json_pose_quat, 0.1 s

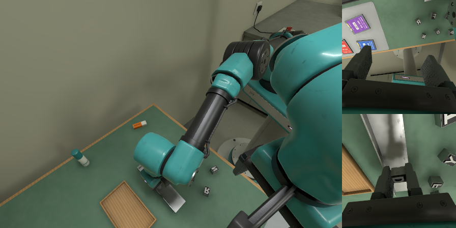R 785 97 841, 0 1 -100, -93 -37 0, 25. L 648 276 1098, 0 0 -100, 0 -100 0, 94. Camera 812 281 1386, -23 -61 -76, -92 38 -2
{"right": {"position": [0.785, 0.097, 0.841], "rotation": [0.002, -0.828, 0.561, 0.004], "gripper": 0.025}, "left": {"position": [0.648, 0.276, 1.098], "rotation": [0.001, 1.000, -0.001, 0.000], "gripper": 0.094}}

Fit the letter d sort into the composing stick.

{"right": {"position": [0.784, 0.096, 0.833], "gripper": 0.023}}
